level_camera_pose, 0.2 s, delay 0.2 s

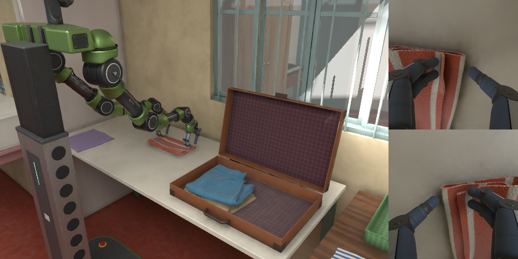R -34 880 1847, 0 100 -1, -68 -1 -73, 46, tips 0 -32 146, 12 31 147, -12 31 147. L -228 882 2018, 0 100 0, 62 0 78, 46, tips 0 32 146, 12 -31 147, -12 -31 147. Base. Camera 1699, -1 39 92, 100 2 0
R491720712500600499432499427046t500500500i500500500m500500500 L443720754500600500562500578046t500500500i500500500m500500500 B500500500

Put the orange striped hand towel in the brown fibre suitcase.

R492719713501600500432501427052t500497500i500504500m500503500 L446719757502600501562498578052t500503500i500497500m500497500
